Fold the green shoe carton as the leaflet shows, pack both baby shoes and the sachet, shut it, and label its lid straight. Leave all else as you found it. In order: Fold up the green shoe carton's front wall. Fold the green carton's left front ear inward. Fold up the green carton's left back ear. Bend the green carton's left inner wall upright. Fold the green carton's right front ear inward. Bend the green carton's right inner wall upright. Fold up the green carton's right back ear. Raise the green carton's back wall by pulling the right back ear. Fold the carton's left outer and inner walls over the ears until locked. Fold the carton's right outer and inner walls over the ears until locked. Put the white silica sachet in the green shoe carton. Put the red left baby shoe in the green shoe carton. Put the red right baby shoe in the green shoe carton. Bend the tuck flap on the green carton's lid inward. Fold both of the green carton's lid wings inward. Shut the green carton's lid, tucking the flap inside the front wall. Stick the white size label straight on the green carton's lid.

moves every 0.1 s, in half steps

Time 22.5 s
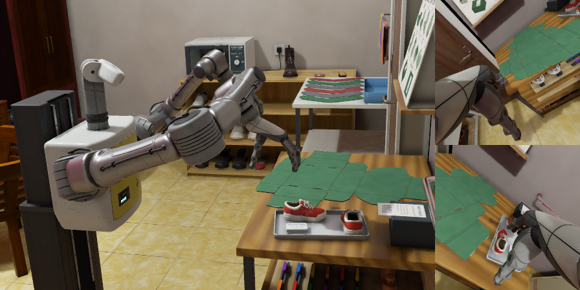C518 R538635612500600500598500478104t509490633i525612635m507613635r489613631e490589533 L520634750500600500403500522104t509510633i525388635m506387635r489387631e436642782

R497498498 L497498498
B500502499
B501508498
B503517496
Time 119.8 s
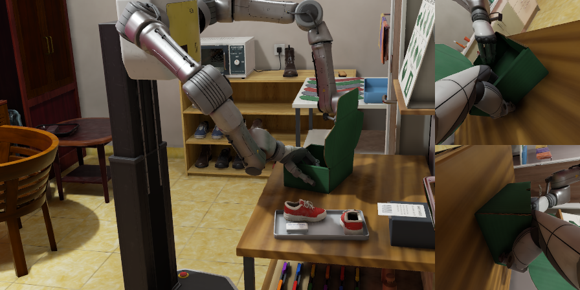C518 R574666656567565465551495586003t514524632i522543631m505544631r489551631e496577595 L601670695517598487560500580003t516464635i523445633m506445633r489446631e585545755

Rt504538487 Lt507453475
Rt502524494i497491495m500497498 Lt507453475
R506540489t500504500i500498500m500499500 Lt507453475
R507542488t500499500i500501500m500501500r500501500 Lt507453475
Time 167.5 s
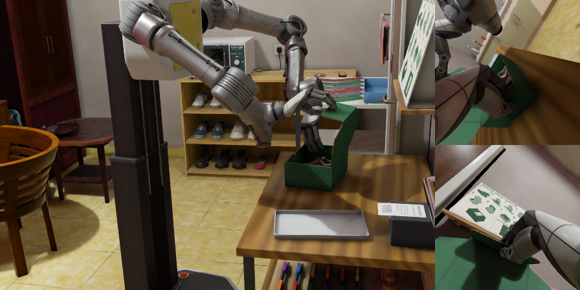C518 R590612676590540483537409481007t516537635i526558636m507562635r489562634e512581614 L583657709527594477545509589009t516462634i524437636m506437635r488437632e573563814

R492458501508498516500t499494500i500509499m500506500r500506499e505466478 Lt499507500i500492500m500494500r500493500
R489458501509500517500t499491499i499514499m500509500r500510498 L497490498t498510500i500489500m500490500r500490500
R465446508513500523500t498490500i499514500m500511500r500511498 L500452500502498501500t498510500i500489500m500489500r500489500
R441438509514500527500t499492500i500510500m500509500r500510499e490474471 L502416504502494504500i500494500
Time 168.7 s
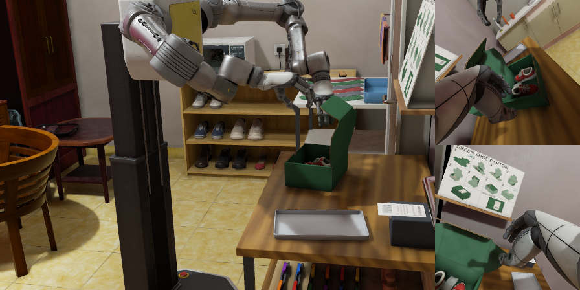C518 R563601648555583511579453460035t514525634i525576635m507577635r489577632e478553576 L590635717507599487504512599034t514474634i525424636m506423635r488423632e572546823

R506518438528496525500e436444472 L521474522503470522500
R526524454531496522500e467460487 L521474522504468521500
R539528464531496519500 L521474522504468521500
R542528467531496519500 L521474522504470521500
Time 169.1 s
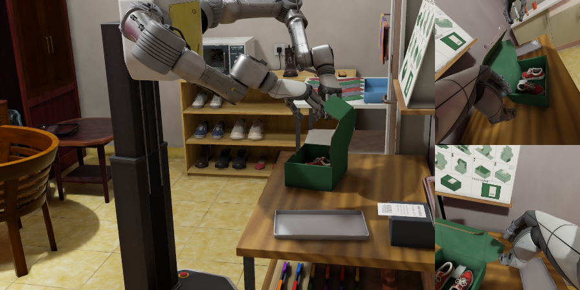C518 R567606638539587531586477455035t514525634i525576635m507577635r489577632e468544572 L594630721493599490479509597034t514474634i525424636m506423635r488423632e571541826

R542528467531498519500 L521472522502470520500
R541530468532498521500 L521474522504468521500
R541530468533496519500 L520476516501468521500
R539526470530496517500 L525476507498470522500e502480497
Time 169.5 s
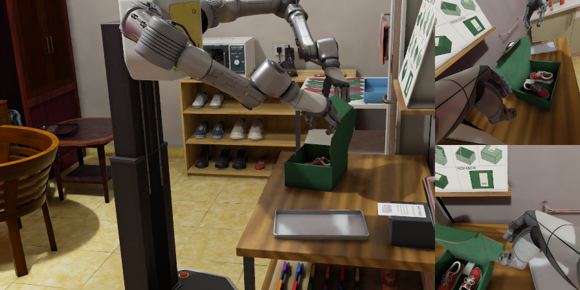C518 R576614632524580554589504455035t514525634i525576635m507577635r489577632e470542572 L599624726478597487454502589034t514474634i525424636m506423635r488423632e569536828

R523516480517500511500 L529480495494470521500e506490492
L534482483491468518500e509504489
L533484478489468517500
R496496502 L533482478489468517500
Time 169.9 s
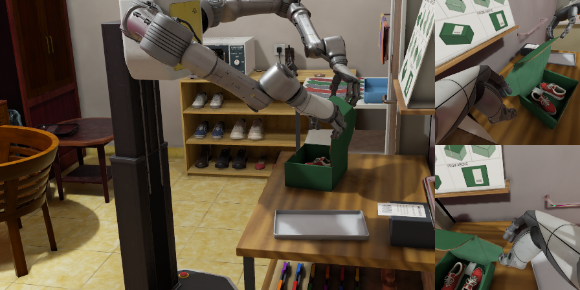C518 R579615630521579558589509455035t514525634i525576635m507577635r489577632e472540573 L606620722469592474435499576034t514474634i525424636m506423635r488423632e570536827

L533486478489468517500
L534486476488468516500
L536486477488468516500
L534484476488468516500
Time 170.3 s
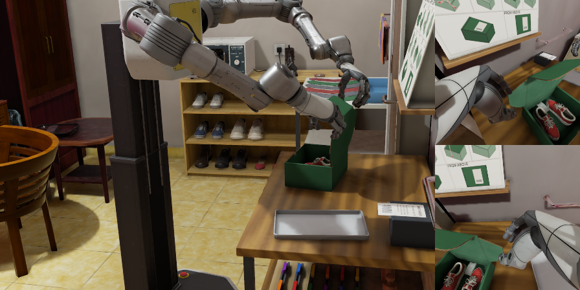C518 R579615630522579558589509455035t514525634i525576635m507577635r489577632e472540573 L614617716466585459419496559034t514474634i525424636m506423635r488423632e571540825

L533486478488468518500
L529486480489470517500
L518490487493482509500
hold
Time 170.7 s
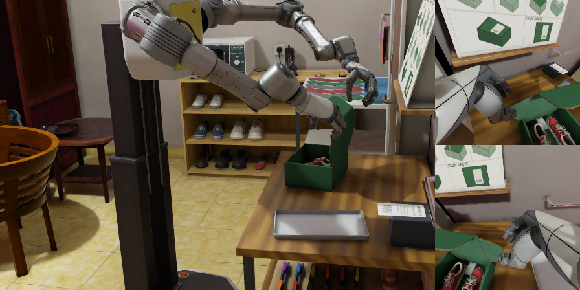C518 R579615630522579558589509455035t514525634i525576635m507577635r489577632e472540573 L620615712465578448411491545034t514474634i525424636m506423635r488423632e572545824

hold
hold
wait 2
R498498503 L498498503
hold
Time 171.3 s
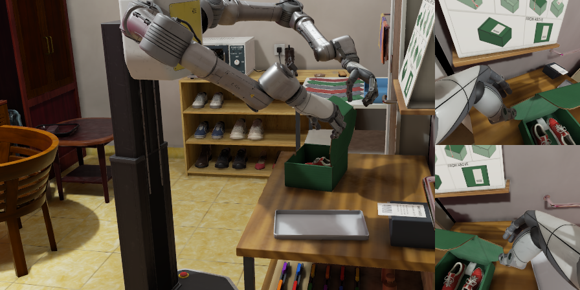C518 R579615630522579558589509455035t514525634i525576635m507577635r489577632e472540573 L620615712466578448411491545034t514474634i525424636m506423635r488423632e572546824

L496498502
hold
hold
R508520516502500501500t500502500i500499500m500498500r500498500 L490520487502500501500t500498500i500502500m501501500r501502500
R521540532t501505500i500495500m500495500r500494500 L486540473t501494500i500505500m501505500r501506500
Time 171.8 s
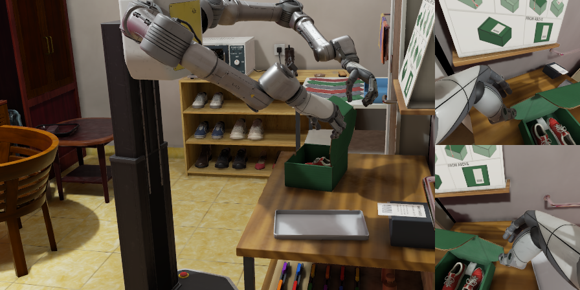C518 R579616632521579558589509455034t514526634i525576635m507576635r489577632e474542574 L619616712466578448411491545034t514474634i525425636m506424635r488423632e572547823

R527552537500502503500e549542521 L485552468500500503500i500505500
R527546534500502503500t501504500i500495500m500495500r500494500e548536523 L487550469500500503500t501495500i500506500m500505500r500506500
R515528522t501504500i500495500m500495500r500494500e529528515 L489530481500500503500t501496500i500506500m500505500r500506500
Ri500495500m500495500r500494500e512514507 Li500506500m500505500r500506500
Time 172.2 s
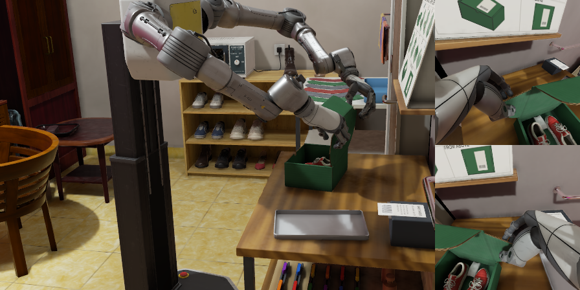C518 R585626638520579559588512454022t515531634i525570635m507570635r489569632e482549577 L617626705464578449412489546020t516468634i525432636m507430635r489431632e573556818

Rt501504500i500495500m500495500r500494500 L494496501t501496500i500506500m500505500r500506500
Rt501504500i500495500m500495500r500494500 Lt501496500i500506500m500505500r500506500
Rt501504500i500495500m500495500r500494500 Lt501496500i500506500m500505500r500506500
Rt501504500i500495500m500495500r500494499 Lt501496500i500506500m500505500r500506500
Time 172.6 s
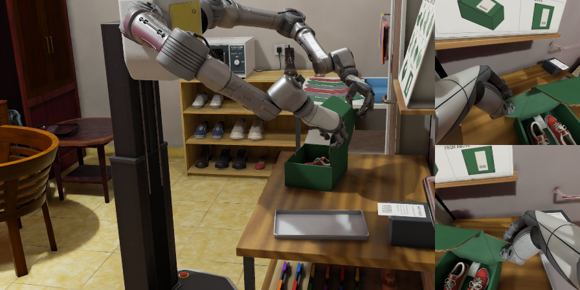C518 R584625638520579558588511454011t516536634i525563636m507563635r489561632e481550577 L617625706464578449412489546009t516463634i525439636m507437635r489439632e573556818

Rt501504500i500495500m500495500r500494499 Lt501496500i500506499m500505500r500506500
R496498502502502501500t501504500i500495500m500495500 L496498502500498500500t501496500m500505500
R491498505502512504500t501504500i500494500m500495500 L488498503503486502500t500501500i500502500m500505500
R485496509504524508500t500502499i500498499m500500499r500499500 L479498507503474505500t500497499i500502499m500500499r500502499
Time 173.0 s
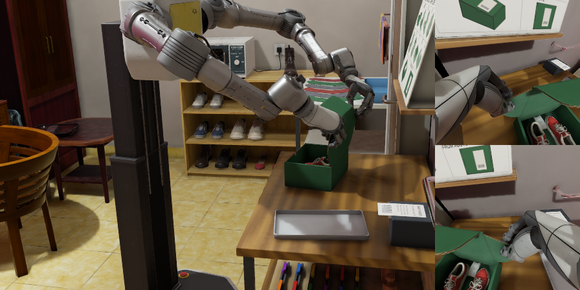C518 R584625638521578559587512453002t517539634i525558636m507558636r489557631e481550577 L617626706464578449411488544001t517461635i525444636m507442635r489444632e572558819

R483496512504530508500t501507498i499497498m499499499 L477498507505468507500t501491497i499505498m499500499r500503499
R482496513504530508500t501513495i499496497m499498498r500497499 L477496507505466507500t502485495i498507497m499501498
R484498513505530507500t501514495i499495498 L478496503504464508500t501485495r500504498
R486496514505532507500t501514495i499494498m500496498e514512508 L476498501501464508500t501486495m500502499e488532498
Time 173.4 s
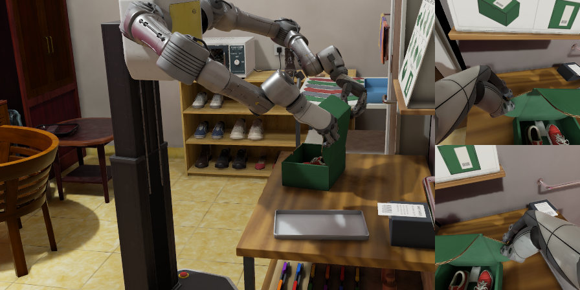C518 R581625641529578555573519435000t517541634i525555634m506557635r489558632e481553578 L613625707475579444403482518000t517460634i524445635m506443634r489443632e567566822

R488496516505532507500t501513496e520510511 L476498498501466508500t501486496
R488496518506530505500t501513496 L474496497501466508500t501486496
R488498521506530505500t501513496m500497499 L474498494501464508500t501487496r500503499
R488496521505532504500t501513496e518534517 L475496493499464507500t501487495
